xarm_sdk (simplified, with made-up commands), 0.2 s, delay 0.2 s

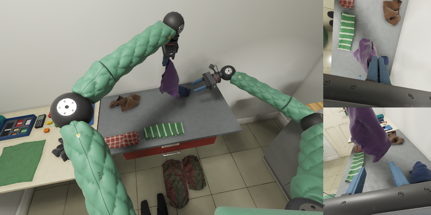R 833 -212 943, 11 94 -33, 99 -12 -1, 53. L 842 -35 1158, 20 18 -96, 97 -16 17, 2. Base. Camera 145 148 1645, 64 -13 -75, -28 -96 -7
right.set_servo_cartesian([832.5, -212.3, 943.1, -179.0, -70.4, 82.0])
right.set_gripper_position(411)
left.set_servo_cartesian([842.0, -35.2, 1158.1, 170.1, -11.9, 82.8])
left.set_gripper_position(14)
base.move(0.0, 0.0, 0.0)

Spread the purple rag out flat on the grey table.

right.set_servo_cartesian([834.6, -212.0, 947.8, -178.8, -83.1, 81.9])
left.set_servo_cartesian([841.8, -34.7, 1158.3, 170.0, -11.9, 82.8])
left.set_gripper_position(2)
base.move(-0.1, 0.1, 0.0)
